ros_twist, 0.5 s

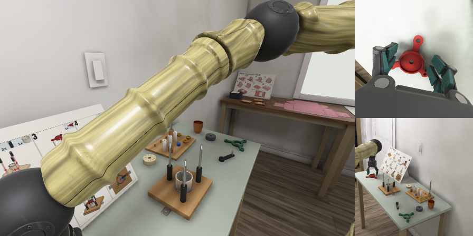R 923 120 34, -1 0 -100, 30 -95 -1, 82. Base. Camera 769 244 423, 0 -94 -35, -100 -1 3

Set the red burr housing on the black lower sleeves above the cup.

twist: {linear: {x: 0.000, y: 0.001, z: -0.025}, angular: {x: 0.00, y: 0.00, z: 0.00}}
gripper: {position: 0.082}
cmd_vel: {linear: {x: 0.000, y: 0.000}, angular: {z: 0.000}}
